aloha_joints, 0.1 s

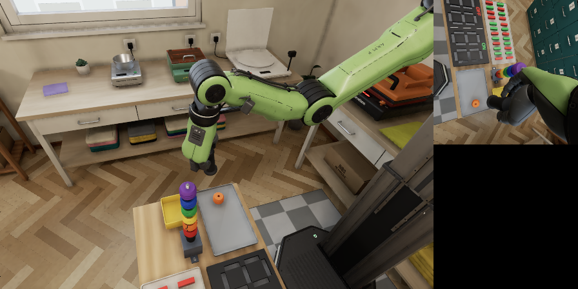R joints 51 4 65 -110 -45, 605 -229 361, -37 -44 -82, 65 50 -57, 31, tips 15 25 124, 24 69 125, 7 72 125, -10 43 55. Torso joints 927. Base. Camera 772 172 815, -31 -65 -69, -92 38 5
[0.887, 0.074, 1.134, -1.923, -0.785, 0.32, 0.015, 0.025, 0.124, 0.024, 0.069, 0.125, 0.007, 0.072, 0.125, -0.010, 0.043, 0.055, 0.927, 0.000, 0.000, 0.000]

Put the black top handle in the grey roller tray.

[0.859, 0.103, 1.076, -1.858, -0.473, 0.17, 0.016, 0.036, 0.122, 0.023, 0.063, 0.123, 0.007, 0.065, 0.123, -0.010, 0.043, 0.056, 0.927, 0.000, 0.000, 0.000]
